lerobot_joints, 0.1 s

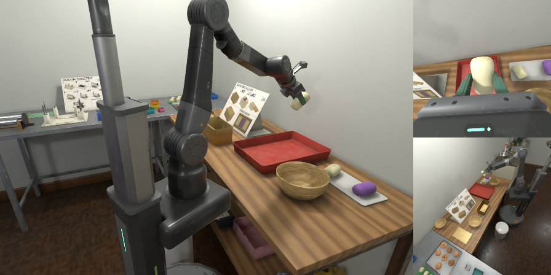R joints 4 21 93 -12 22 31, 631 -119 327, 68 -13 -72, -35 -92 -18, 45. Torso joints 509. Base. Camera -434 -629 615, 63 67 -39, 72 -69 -1
{"j1.pos": 3.7, "j2.pos": 21.1, "j3.pos": 93.1, "j4.pos": -12.3, "j5.pos": 22.3, "j6.pos": 30.7, "grip.pos": 41, "t1.pos": 508.9, "forward.pos": 0.0, "left.pos": 0.0, "turn_left.pos": 0.0}

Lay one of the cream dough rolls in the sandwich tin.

{"j1.pos": -1.8, "j2.pos": 18.5, "j3.pos": 95.4, "j4.pos": -17.3, "j5.pos": 19.8, "j6.pos": 40.2, "grip.pos": 40, "t1.pos": 508.9, "forward.pos": 0.0, "left.pos": 0.0, "turn_left.pos": 0.0}
